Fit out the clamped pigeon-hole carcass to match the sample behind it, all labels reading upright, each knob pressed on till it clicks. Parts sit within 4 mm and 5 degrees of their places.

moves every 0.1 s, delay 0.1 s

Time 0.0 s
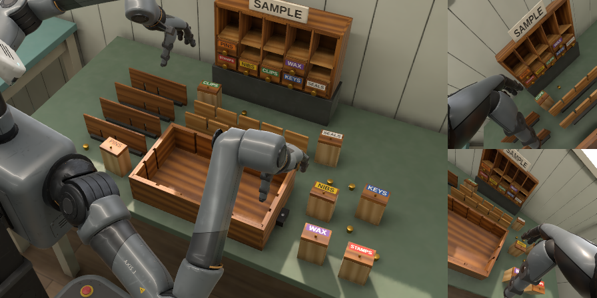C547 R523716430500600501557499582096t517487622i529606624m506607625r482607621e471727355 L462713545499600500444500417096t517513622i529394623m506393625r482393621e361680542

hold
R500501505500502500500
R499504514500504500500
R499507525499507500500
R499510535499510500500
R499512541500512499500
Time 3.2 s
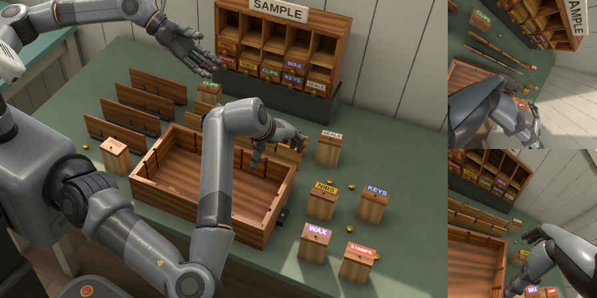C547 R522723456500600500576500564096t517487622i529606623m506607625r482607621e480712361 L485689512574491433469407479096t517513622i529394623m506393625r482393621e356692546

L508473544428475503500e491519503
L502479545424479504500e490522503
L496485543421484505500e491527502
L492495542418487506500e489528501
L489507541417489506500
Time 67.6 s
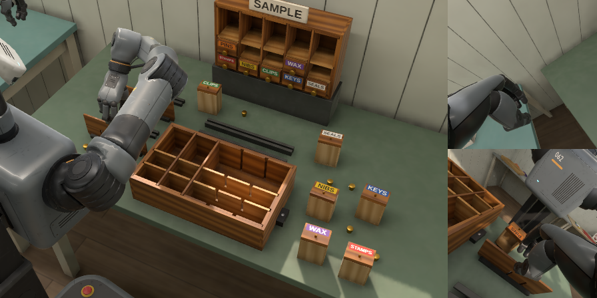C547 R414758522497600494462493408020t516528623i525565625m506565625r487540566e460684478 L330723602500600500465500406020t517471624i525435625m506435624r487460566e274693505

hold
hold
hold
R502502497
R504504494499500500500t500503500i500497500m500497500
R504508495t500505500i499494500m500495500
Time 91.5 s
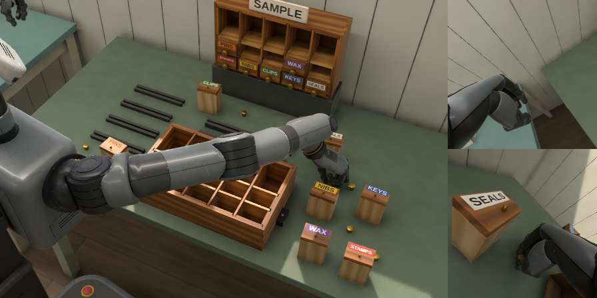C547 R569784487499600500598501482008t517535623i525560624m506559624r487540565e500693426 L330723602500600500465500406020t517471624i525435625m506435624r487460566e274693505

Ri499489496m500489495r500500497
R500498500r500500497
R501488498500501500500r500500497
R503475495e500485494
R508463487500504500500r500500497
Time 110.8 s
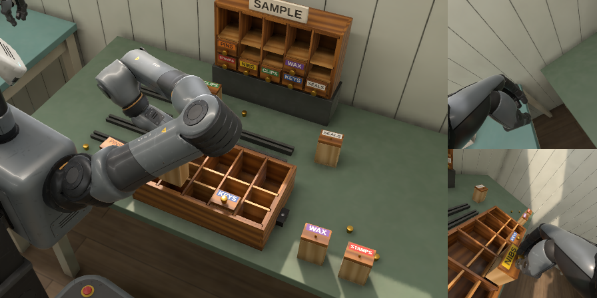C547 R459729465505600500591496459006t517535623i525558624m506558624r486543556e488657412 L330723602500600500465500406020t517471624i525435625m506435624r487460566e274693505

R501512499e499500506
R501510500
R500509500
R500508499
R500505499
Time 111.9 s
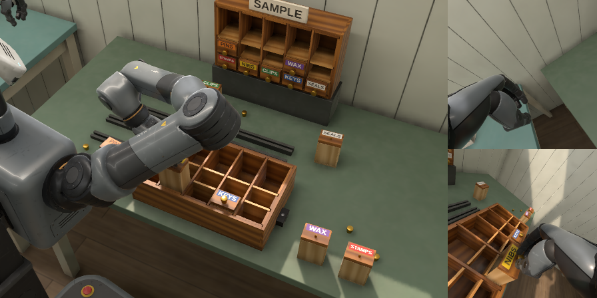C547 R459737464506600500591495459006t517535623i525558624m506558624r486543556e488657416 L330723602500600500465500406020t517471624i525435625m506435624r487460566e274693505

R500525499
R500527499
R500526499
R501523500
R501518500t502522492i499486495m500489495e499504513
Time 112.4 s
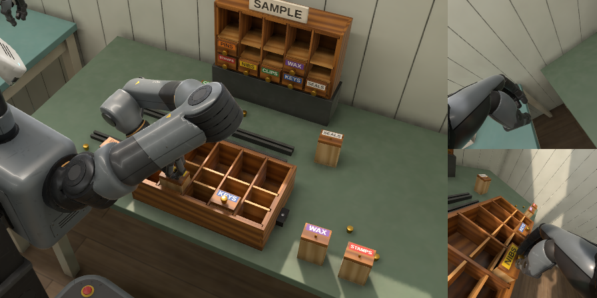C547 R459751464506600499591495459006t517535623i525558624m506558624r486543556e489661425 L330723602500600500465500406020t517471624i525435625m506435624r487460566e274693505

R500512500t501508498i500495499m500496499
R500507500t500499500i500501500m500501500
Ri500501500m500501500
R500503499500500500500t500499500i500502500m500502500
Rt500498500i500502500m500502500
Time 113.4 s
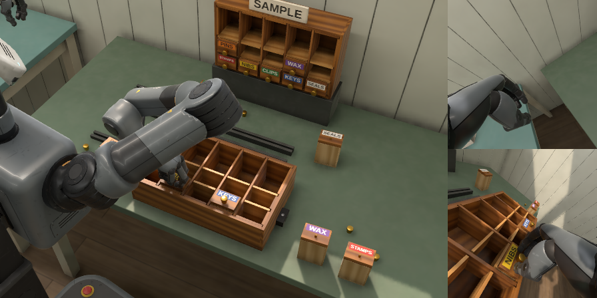C547 R459757464506600500591495459024t517527623i525567624m506568624r487541560e489662430 L330723602500600500465500406020t517471624i525435625m506435624r487460566e274693505

R503478505500499500500t500497500r500499505
R511481521500495500500t500499500i500502500
R521490538500491501500
R526497548499489501500
R527499550499489501500e498501512
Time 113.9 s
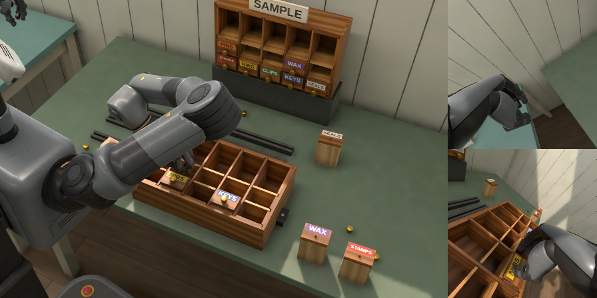C547 R463750473505600500594495466030t517523623i526569624m506569624r487540566e489660426 L330723602500600500465500406020t517471624i525435625m506435624r487460566e274693505

R527500550500489501500e497501514
R527499549501488500500e498503514
R527501548501488500500e498505516
R527503549501488500500
R527507549501489501500
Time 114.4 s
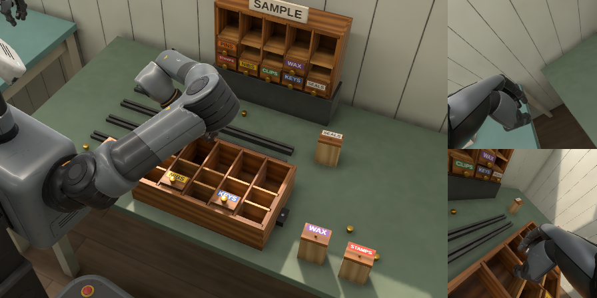C547 R477749500503600499599497486030t517523623i526570624m506569624r487540567e488662434 L330723602500600500465500406020t517471624i525435625m506435624r487460566e274693505

R526511548501489501500
R526517547501489500500
R525521545501489500500
R525523544501489500500
R525525544501489500500
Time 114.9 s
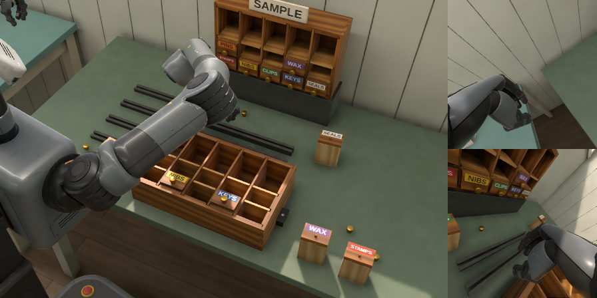C547 R491756526502600500600498506030t517523623i526570624m506569624r487540567e487670446 L330723602500600500465500406020t517471624i525435625m506435624r487460566e274693505

R524525544501489500500
R524525544500490501500
R524525544501490501500
R523524542501490500500
R518520534501491500500
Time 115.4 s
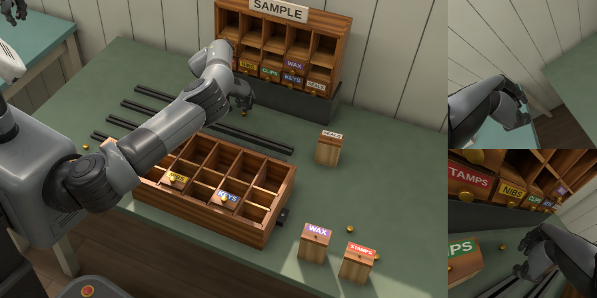C547 R503769550499600499597501525030t517523623i526570624m506569624r487540567e483687460 L330723602500600500465500406020t517471624i525435625m506435624r487460566e274693505

R512514524501494500500
R506507512502497499500
hold
hold
R500500500
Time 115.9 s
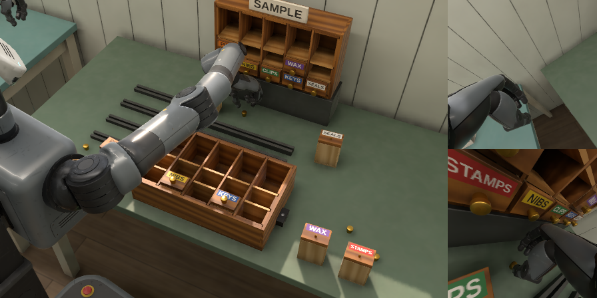C547 R509776561499600500594501534030t517523623i526570624m506569624r487540567e477698468 L330723602500600500465500406020t517471624i525435625m506435624r487460566e274693505

R500502500t500502500i500498500m500498500
R498507497t500503500i500499500m500499500
R497513495500500501500t501512498i500495499m500495499r500500498
R498516496t500503500i500496500m500496500r500500501
R499517498t500502501r500500501
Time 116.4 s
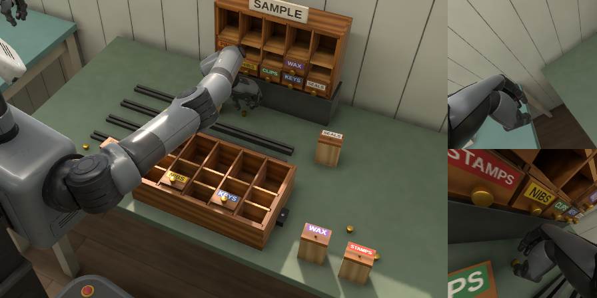C547 R508778560499600500594501534024t517527623i525568624m506568624r487540566e478699467 L330723602500600500465500406020t517471624i525435625m506435624r487460566e274693505

R499513500t499499502i500497501m500497501r500500501
R500507500t500502501i500496501m500496501
Rt500505500i500495500m500495500
Rt500506500i499494500m500495500
Rt500506500i499493500m500494500
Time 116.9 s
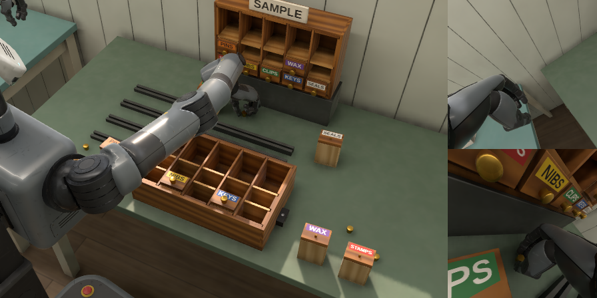C547 R508784560499600500594501534014t517531624i525562625m506561625r487540567e477702468 L330723602500600500465500406020t517471624i525435625m506435624r487460566e274693505

Rt500502499i500498499m500499499
Rt502515495i499492497m500494497r500500498
Rt503527489i499487494m500489494r500500497
Rt504534484i499483492m500485492
Rr500500497
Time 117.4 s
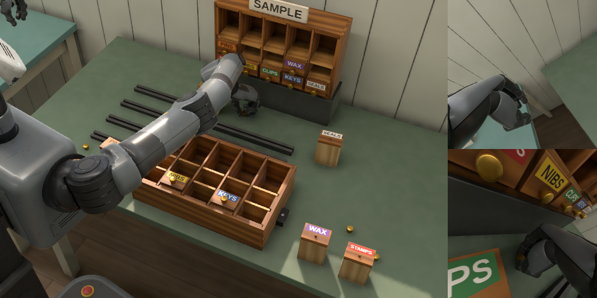C547 R508784559499600500594501534008t517534624i525560625m506558624r487540565e477702468 L330723602500600500465500406020t517471624i525435625m506435624r487460566e274693505

R500498500t505532485i499482492m500485492r500500497
R502489498500501500500t504525490i499485495m500488494
R507480494500502500500t504522492i499486495m500489495r500500497
R520477483500506500500
R532479473500510500500r500500497
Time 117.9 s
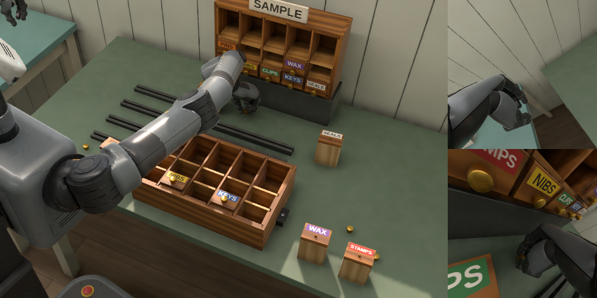C547 R509780558499600500595501533007t516535623i525560625m506558624r487540561e479699466 L330723602500600500465500406020t517471624i525435625m506435624r487460566e274693505

R539481468500512500500t504524490r500501497
R539481467500513500500t503523491
R538482466500513500500
R539482467500513500500t503524490i499485494r500501499
R539481467500513500500t503523491i499486495
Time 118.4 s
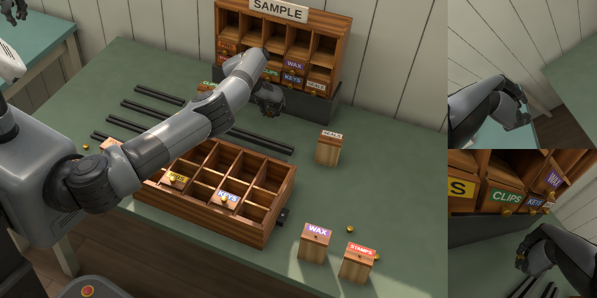C547 R529769543499600501599501511007t517535623i525560625m506558624r487541557e488691455 L330723602500600500465500406020t517471624i525435625m506435624r487460566e274693505

R539481467500513500500r500502499
R538482467500512501500e506491487
R538482467499512501500e504494488
R538480467499513500500
R538482467500513500500
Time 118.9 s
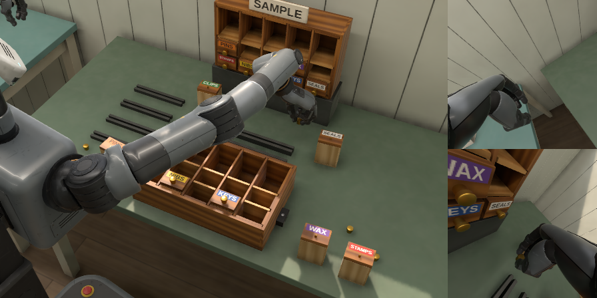C547 R550759525499600501599501488007t516535623i525560625m506558624r486543556e492687447 L330723602500600500465500406020t517471624i525435625m506435624r487460566e274693505

R538482467500512500500
R535485469500511500500
R524498479500508499500
R512511490499504499500
R504511497t504526489i499484494m500488494
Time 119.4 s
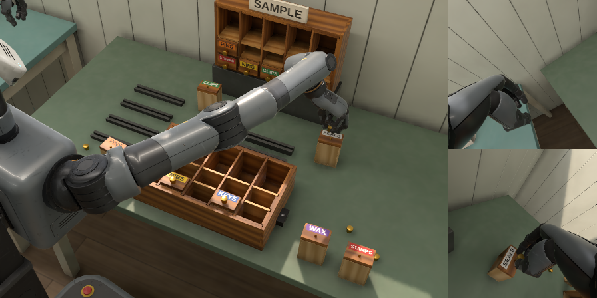C547 R569752510499600502595502467007t516535623i525560625m506558624r486543556e493689445 L330723602500600500465500406020t517471624i525435625m506435624r487460566e274693505

R501504500t504522491i499486495m500489495
hold
hold
R499503499
R498507499
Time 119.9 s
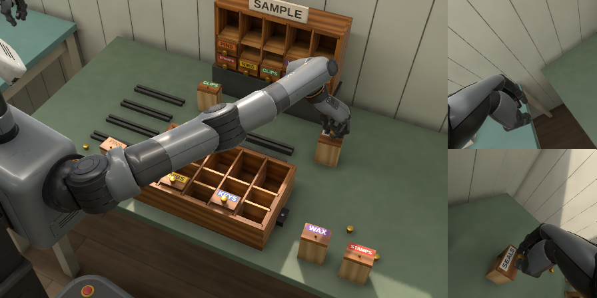C547 R570755509499600501594501467007t517535623i525560625m506558624r486543556e493691446 L330723602500600500465500406020t517471624i525435625m506435624r487460566e274693505

R499510499
R500510499
R500509500
R500510500499500500500t503524490i499485494
R500510500t503527489i499483493m500488494
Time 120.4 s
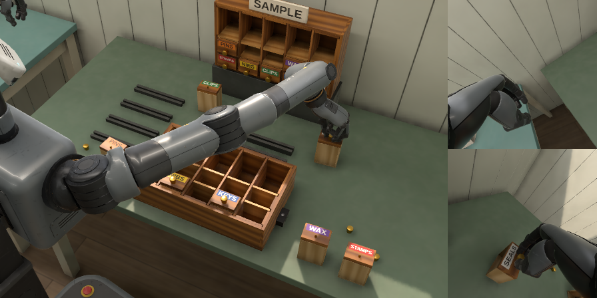C547 R569759509500600501594501467007t517535623i525560625m506558624r486543556e494693445 L330723602500600500465500406020t517471624i525435625m506435624r487460566e274693505

Rt504530486i499482492m500487493
Rt504532485i498481492m500486493
hold
hold
R500497500
R499485499
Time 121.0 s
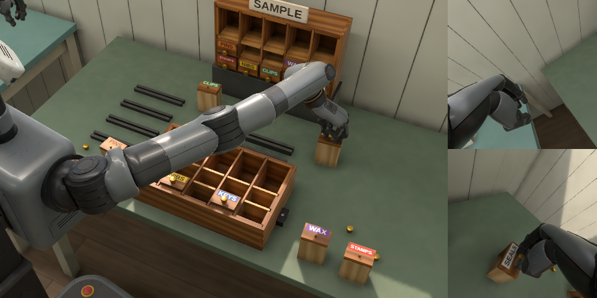C547 R569759509500600501594500466007t517535623i525559625m506557624r486543556e493693446 L330723602500600500465500406020t517471624i525435625m506435624r487460566e274693505

R493470491t505529488i499483493m500487494
R484460480501501500500t504522492i499486495m500490496
R477458472t504524491m500489495
R474461469500501501500t504527489i499483494m500488494
R474464469t504530486i498482492m500486492
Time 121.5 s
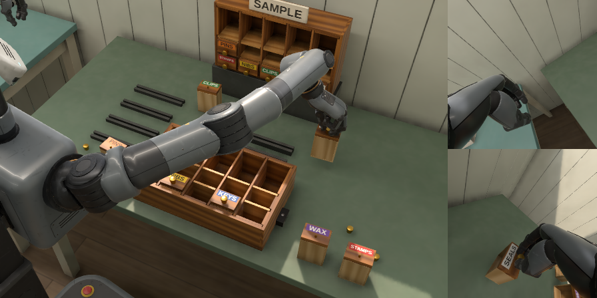C547 R564744502500600501594500466007t517535623i525560625m506558624r486543556e496680432 L330723602500600500465500406020t517471624i525435625m506435624r487460566e274693505

R474466469500501501500t505531485i498481491
R472468468500502501500
R469471466499502501500i498481492m500486493
R466478463499502501500e492491457
R465485462
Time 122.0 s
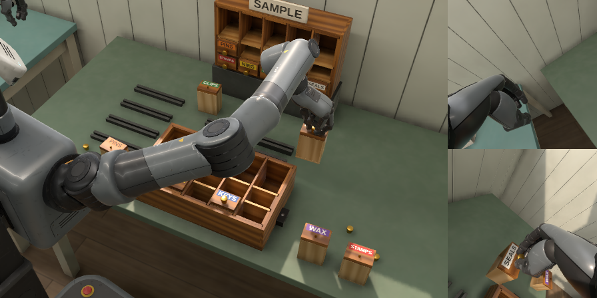C547 R549726484501600501593500464007t517535623i525559625m506557624r486543556e494669408 L330723602500600500465500406020t517471624i525435625m506435624r487460566e274693505

R464493461499502501500
R463498461499502501500
R462500461499502501500
R462500461499502501500
R461500461499502501500
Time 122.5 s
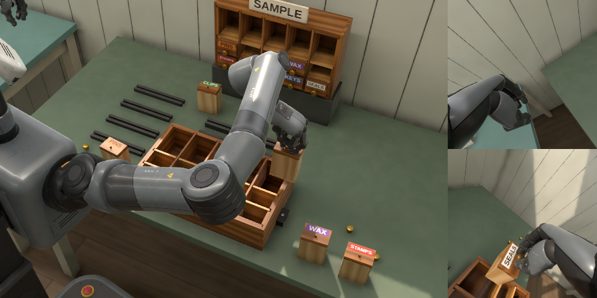C547 R530722463501600500592499461007t517535623i525560625m506558624r486543556e489673383 L330723602500600500465500406020t517471624i525435625m506435624r487460566e274693505

R462500461500503501500
R464502463e482528467
R468506467499502501500
R480513480
R493519492
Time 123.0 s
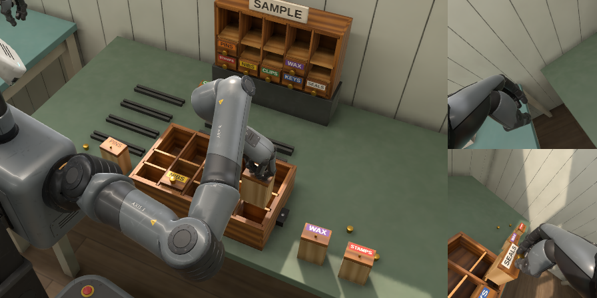C547 R511724443502600501591499458007t517536623i525560625m506558624r486543556e479686364 L330723602500600500465500406020t517471624i525435625m506435624r487460566e274693505

R499513499
R500505500
Rt504530486
hold
hold
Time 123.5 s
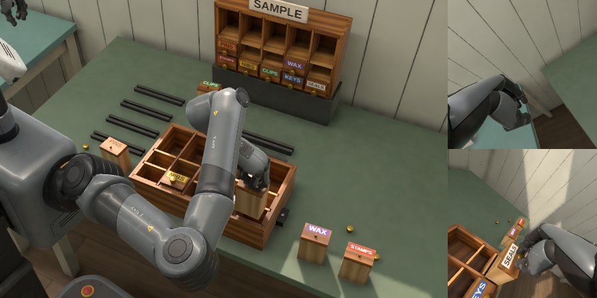C547 R509729441501600500590499457007t517535623i525560625m506558624r486543556e478688362 L330723602500600500465500406020t517471624i525435625m506435624r487460566e274693505

hold
hold
R501499500500499498500
R501499500500499496500
R500505500500499496500
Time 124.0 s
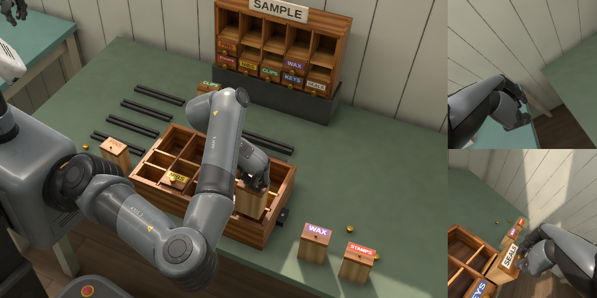C547 R509729441502600500591498458007t517535623i525560625m506558624r486543556e478688362 L330723602500600500465500406020t517471624i525435625m506435624r487460566e274693505

R500511500
R500512500
R500510500
R500509500
R500508500
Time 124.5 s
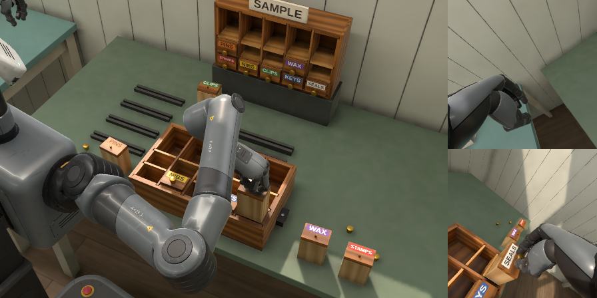C547 R510733441505600500591495458007t517535623i525560625m506558624r486543556e477688361 L330723602500600500465500406020t517471624i525435625m506435624r487460566e274693505

hold
R500501500
hold
hold
R499507499
R499515499
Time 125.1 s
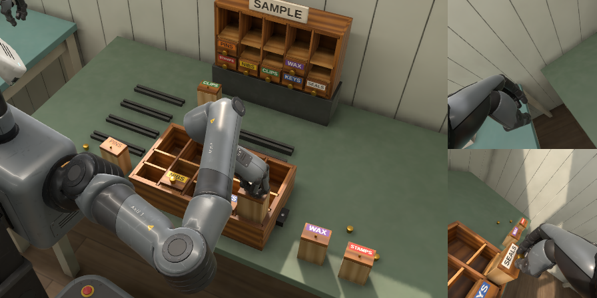C547 R510736441505600500591495459007t517535623i525560625m506558624r486543556e477688361 L330723602500600500465500406020t517471624i525435625m506435624r487460566e274693505

R499521500e501502500
R500524500501500499500
R501526500
R500526499
R500522500
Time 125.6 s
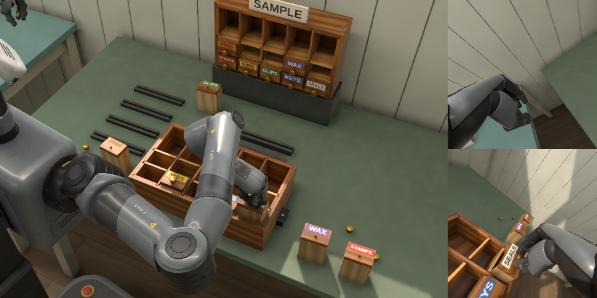C547 R510747441506600501591495458007t517535623i525560625m506558624r486543556e478688362 L330723602500600500465500406020t517471624i525435625m506435624r487460566e274693505

R500518500t502523491i499484494m500489495
R501512500t501508497i500495498m500496498
R500507499t500499500i500501500m500501500
Rt500499500
Rt500499500i500502500m500502500
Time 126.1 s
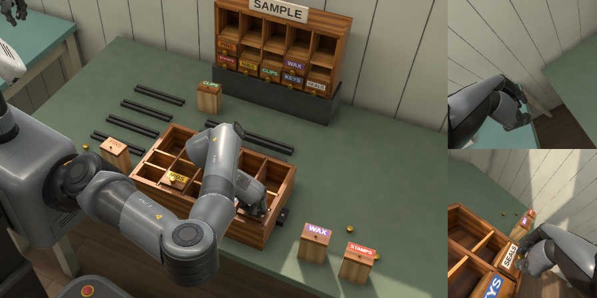C547 R510756441506600501591495459009t517534623i525561625m506558624r486543556e479686364 L330723602500600500465500406020t517471624i525435625m506435624r487460566e274693505

R500501500t500499500i500502500m500502500
Rt500495500i501505500m500506500r500499502
Rt500493500i501507500m500509500r500498506
Ri500505499m500507500r500497506
Rt500497500i500501500m500503500r500498507
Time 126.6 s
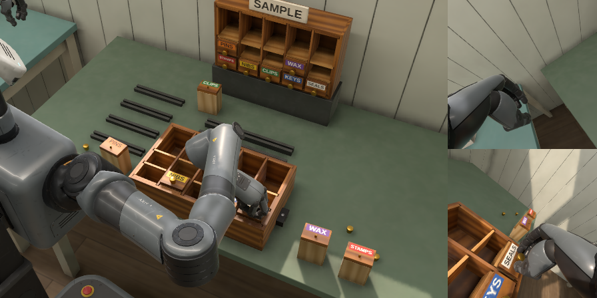C547 R509756441505600501591496458020t517529623i525566625m506565624r487542558e479686364 L330723602500600500465500406020t517471624i525435625m506435624r487460566e274693505

R500498500t500498500i500501500m500501500r500499505
R501489500t500498500m500502500r500500504
R505480500
R522482501500500501500i500501500m500501500
R541491502499501502500
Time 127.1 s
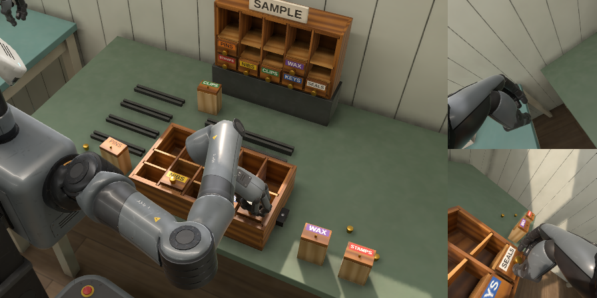C547 R510752441506600501591495458028t517525623i526569625m506569624r487540566e478686363 L330723602500600500465500406020t517471624i525435625m506435624r487460566e274693505

R552501503499501503500
R554509503
R551517503500500501500
R549521502
R548524502
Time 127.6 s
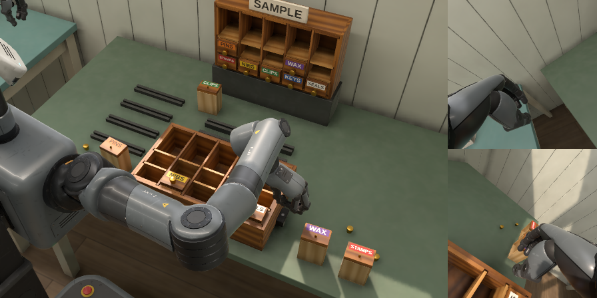C547 R536753443501600500590499457029t517524623i526570625m506570624r487540566e484682371 L331723602500600500465500406020t517471624i525435625m506435624r487460566e274693505

R548526502
R548526502500500500500
R548525502
R547525503
R544524502
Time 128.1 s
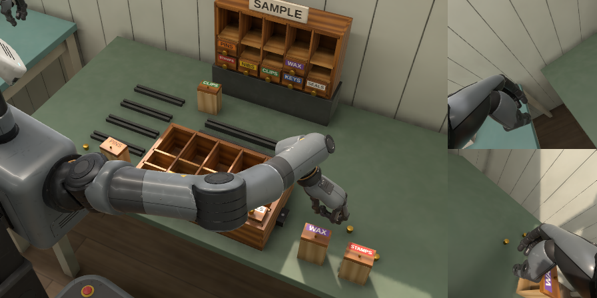C547 R561767445499600500590500457029t517524623i526570625m506570624r487540566e493679388 L330723602500600500465500406020t517471624i525435625m506435624r487460566e274693505

R536519502
R525513501
R513507500
hold
R500500500
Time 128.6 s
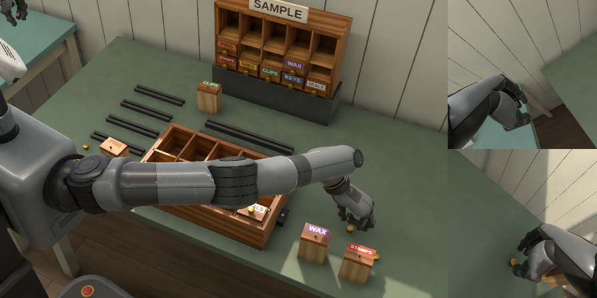C547 R578776446499600500590501457029t517524623i526570625m506570624r487540566e499685402 L330723602500600500465500406020t517471624i525435625m506435624r487460566e274693505

R499500500500500500500
R500500500
hold
R500501500t500502500i500498500m500498500
R499506500t500506499i500496499m500498499
R499512501t500502500i500497500m500498500
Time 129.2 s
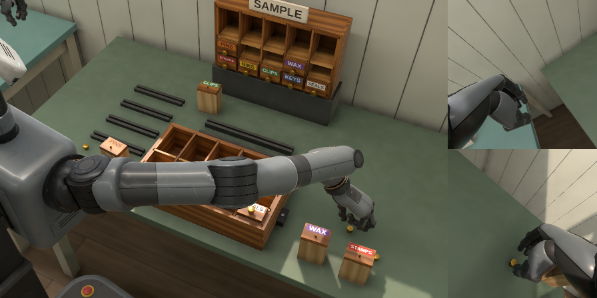C547 R578776446499600500590501457028t517524623i526569625m506569624r487540566e499685402 L330723602500600500465500406020t517471624i525435625m506435624r487460566e274693505

R499516501501499500500t500504500i500495500m500496500
R500516500
R500511499500500500500t500503500i500495500m500496500
R500506499t500503500i499495500m500496500
R500503500t500503500i499495500m500496500
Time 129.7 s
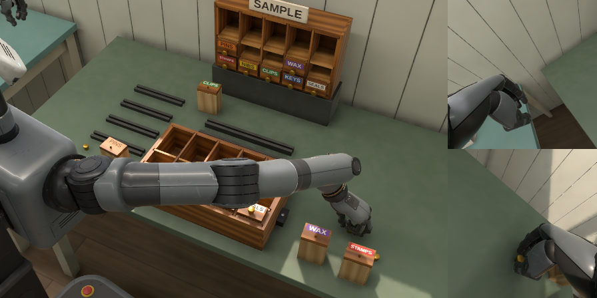C547 R577783446499600501591501458017t517530623i525563625m506564624r487540566e500688404 L330723602500600500465500406020t517471624i525435625m506435624r487460566e274693505

Rt500503500i499494500m500496500
Rt500501500i500499499m500496500
Rt500498500i500500499m500496500
Rm500495500
R500500500t501506498i500496499m500498499
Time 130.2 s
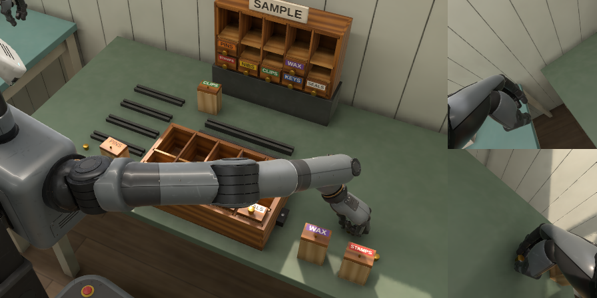C547 R577784446499600501591501458012t517531624i525559625m506559625r487540566e500688404 L330723602500600500465500406020t517471624i525435625m506435624r487460566e274693505

Rt502520494i499490497m500494496r500500498
Rt502522493i499490497m500494496r500500497
R500498500t502523492i499489496m500491496
R499489498i499488496m500491496r500500497
R498478495r500500497
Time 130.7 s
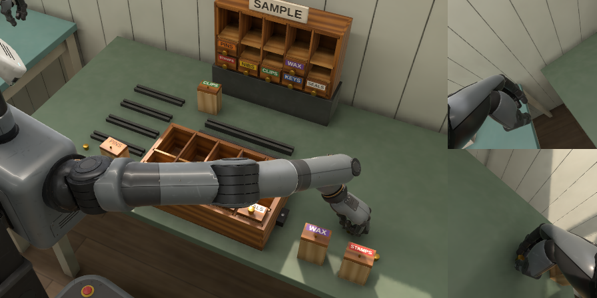C547 R577784446499600501591501458008t517534623i525558624m506558624r487540564e500688404 L330723602500600500465500406020t517471624i525435625m506435624r487460566e274693505

R496467484m500490495
R493461473500499501500r500500497
R492459467t503522492i499487495m500489495
R492459466500499501500t504525490i499485494m500488494r500501497
R492461465500499501500t504528488i499484493m500487493
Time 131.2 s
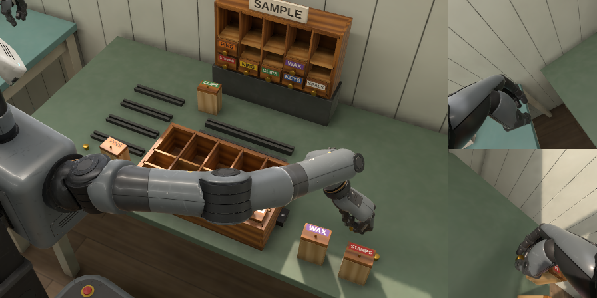C547 R576768438499600501591501459007t516534623i524558625m506558624r487540560e494681388 L330723602500600500465500406020t517471624i525435625m506435624r487460566e274693505

R493464463500499501500t504530487i499483493m500486493r500501498
R495475458500498501500r500501499
R498489455500497501500r500501499
R500506467
R501515484
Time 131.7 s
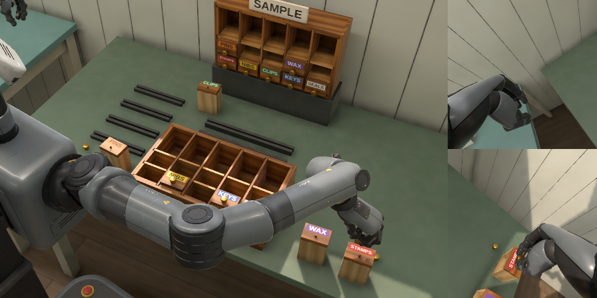C547 R573750415499600501592501462006t516535623i524558625m506558624r487542557e482682368 L330723602500600500465500406020t517471624i525435625m506435624r487460566e274693505

R501512496
hold
hold
hold
hold
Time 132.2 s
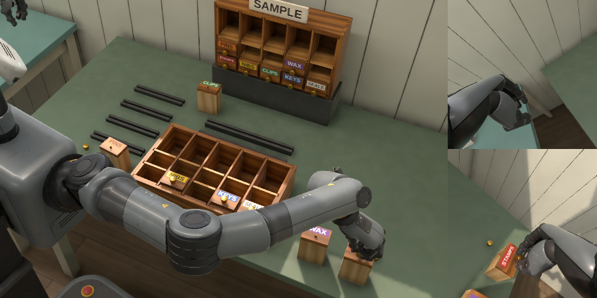C547 R573755412499600501593502462006t516535623i524558625m506558624r486542557e481682367 L330723602500600500465500406020t517471624i525435625m506435624r487460566e274693505

hold
R502503501500500499500
R504506502500499498500
R503508501
R501511500
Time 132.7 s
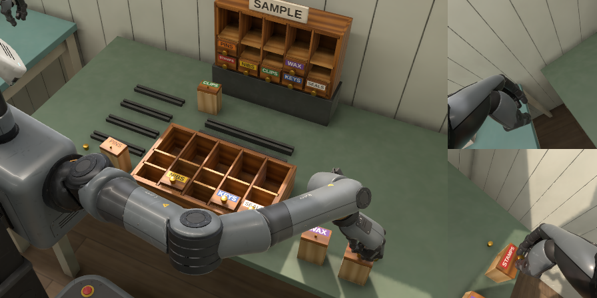C547 R574756412500600501593500463006t516535623i524558625m506558624r486542557e482682368 L330723602500600500465500406020t517471624i525435625m506435624r487460566e274693505

R501510499
R500511499
R500511499499500500500
hold
hold
